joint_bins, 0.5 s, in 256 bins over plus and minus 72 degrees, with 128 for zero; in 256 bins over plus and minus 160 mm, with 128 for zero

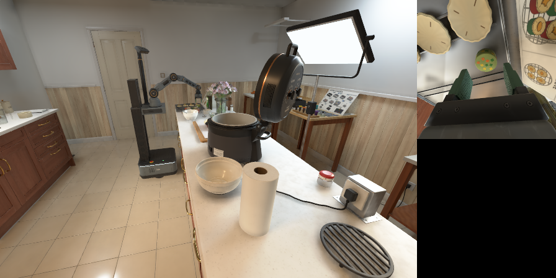R joints -2 49 72 0 60 -78, 627 22 75, 0 0 -100, 99 -16 0, 63. Torso joints 568. Base. Camera 204 -2320 545, 21 89 -40, 97 -24 -1

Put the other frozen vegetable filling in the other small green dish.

128 129 128 128 127 128 170 128 128 128 128
